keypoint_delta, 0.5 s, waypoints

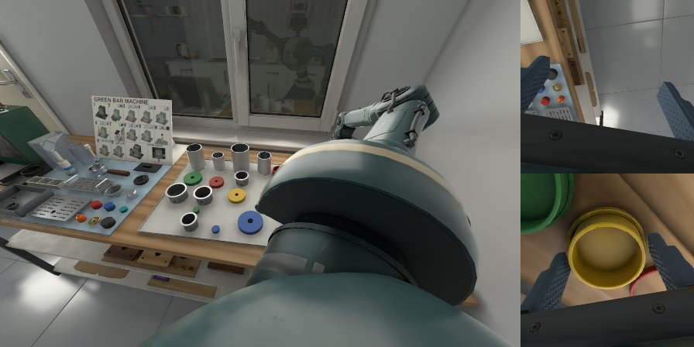R 328 476 626, 0 100 0, -69 1 -72, 80. L -405 166 114, 0 100 0, -50 0 -87, 110. Base. Head -60 40. Camera 518, 0 64 77, 100 0 0

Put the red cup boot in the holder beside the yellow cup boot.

R477465497497500495502500503 L500500500 B500500500
